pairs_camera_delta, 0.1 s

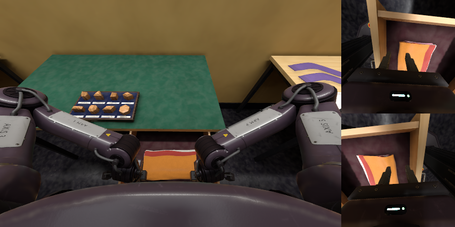R 121 297 543, 0 58 81, -1 81 -58, 40. L -139 295 544, 0 58 82, 1 -82 58, 40. Base. Head 0 54. Camera 1389, 0 -58 -82

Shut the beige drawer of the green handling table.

R: position x=+0 y=+0 z=-1 rotation rx=+0.1 ry=+0.0 rz=-0.1 | L: position x=+0 y=+0 z=-1 | base forward=+0 left=+0 turn_left=+0.0 | head pan=-0.1 tilt=+0.0
